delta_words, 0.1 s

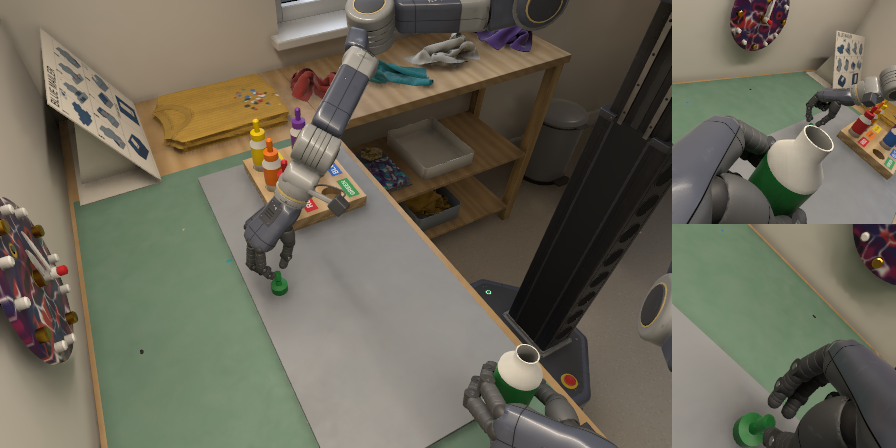R -121 654 533, 0 100 -1, -80 0 -60, 14, tips 15 33 125, 24 62 125, 6 61 125, -10 40 65, -22 39 59. L 185 491 236, 3 50 87, 100 0 -3, 19, tips 15 -28 124, 23 -60 125, 6 -64 125, -10 -43 56, -22 -41 51. Base. Camera 731, -1 71 70, 100 1 0

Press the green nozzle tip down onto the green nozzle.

R right 0 tipaway 0 open 1t499500500i500500500m500499499r500500501l500500500 L right 0 close 15t501491498i499505499m500505498r500500500l500500500 B500500500
